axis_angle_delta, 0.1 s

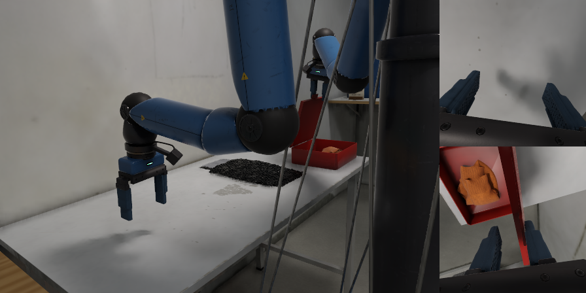R 510 -554 261, 24 -21 -95, 96 22 19, 36. L 357 281 85, 8 1 -100, -29 96 -1, 94. Base. Camera -351 575 384, 79 -58 -22, -60 -80 -5

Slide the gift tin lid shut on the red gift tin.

right position: -3.4 -0.8 -1.7; rotation: 0.51 -0.86 0.06 7.8
left position: 0.0 0.0 0.0
base: 0.0 0.0 0.0
